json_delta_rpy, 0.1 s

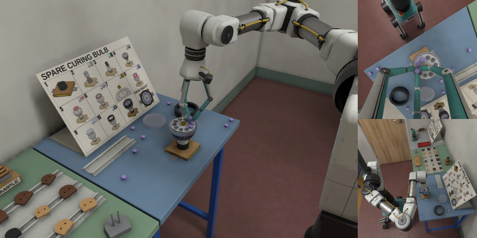R 487 -127 123, 1 5 -100, 87 50 4, 12, tips 0 -13 199, 10 6 199, -11 6 199. Base. Camera 100 527 644, 45 -69 -57, -83 -55 0

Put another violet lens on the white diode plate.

{"arm": {"position": {"x": -0.2, "y": -0.1, "z": -0.6}, "grip": 0.00, "index": {"index_x": 1.8, "index_y": 1.3, "index_z": 1.0}}}
